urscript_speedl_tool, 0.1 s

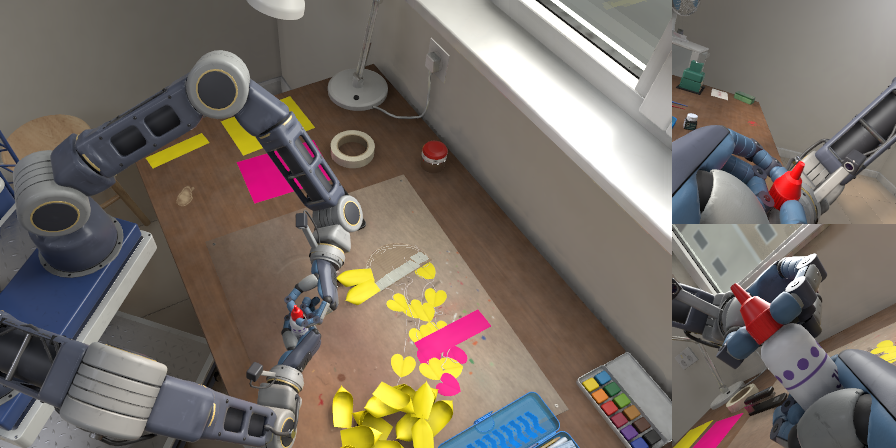R -82 939 519, -37 4 93, 93 -7 37, 0, tips 11 46 94, 17 31 64, 5 29 62, -7 24 57. L -74 881 473, -74 28 -61, -61 8 79, 2, tips 13 -26 88, 15 -54 94, 4 -29 60, -8 -35 48. Camera 1794, 0 79 61, 100 0 0

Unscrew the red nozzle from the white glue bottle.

speedl(in_tool([0.000, 0.000, 0.000, 0.00, 0.00, 0.00]), a=5) # right
rq_move(255) # right
set_thumb([0.000, 0.000, 0.000]) # right
set_index([0.000, 0.000, 0.000]) # right
set_middle([0.000, 0.000, 0.000]) # right
set_ring([0.000, 0.000, 0.000]) # right
speedl(in_tool([0.003, 0.000, -0.002, 0.00, 0.00, 0.00]), a=5) # left
rq_move(255) # left
set_thumb([0.000, 0.000, 0.000]) # left
set_index([0.000, 0.000, 0.000]) # left
set_middle([0.003, -0.003, 0.028]) # left
set_ring([0.000, 0.000, 0.000]) # left
